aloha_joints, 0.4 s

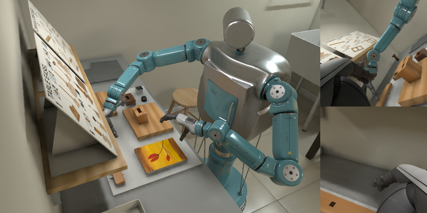R joints 79 39 -81 73 69 -32 58, 681 -168 73, 8 57 -82, 99 -14 0, 95, tips 15 -9 124, 24 100 126, 6 103 125. L joints 44 43 -49 130 53 -38 5, 430 14 158, 26 -51 -82, -37 73 -57, 96, tips 15 12 123, 21 -106 124, 4 -106 125. Torso joints 262. Camera 957 651 895, -46 -65 -60, -84 55 5
[0.761, 0.755, -0.854, 2.272, 0.919, -0.668, 0.089, 1.00, 0.015, 0.012, 0.123, 0.021, -0.106, 0.124, 0.004, -0.106, 0.125, 1.373, 0.672, -1.419, 1.267, 1.206, -0.562, 1.015, 0.99, 0.015, -0.009, 0.124, 0.024, 0.100, 0.126, 0.006, 0.103, 0.125, 0.262]

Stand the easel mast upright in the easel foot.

[0.760, 0.755, -0.854, 2.272, 0.919, -0.668, 0.089, 1.00, 0.015, 0.012, 0.123, 0.021, -0.106, 0.124, 0.004, -0.106, 0.125, 1.336, 0.637, -1.422, 1.227, 1.173, -0.525, 1.021, 0.79, 0.015, 0.004, 0.124, 0.024, 0.093, 0.125, 0.006, 0.090, 0.125, 0.262]
